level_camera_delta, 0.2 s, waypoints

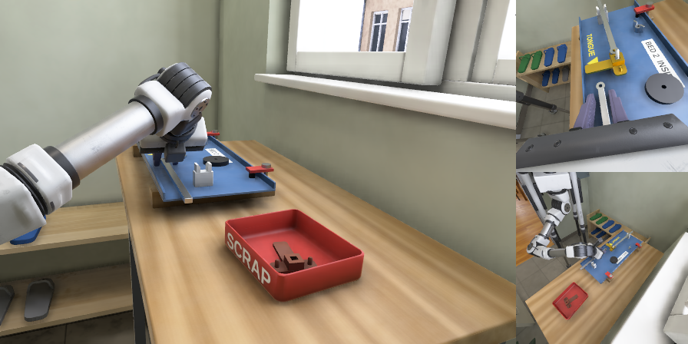R -171 196 709, -29 65 70, 92 0 38, 25. Camera 213, 1 29 96, 100 -5 0

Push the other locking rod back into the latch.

R500500500500500500475
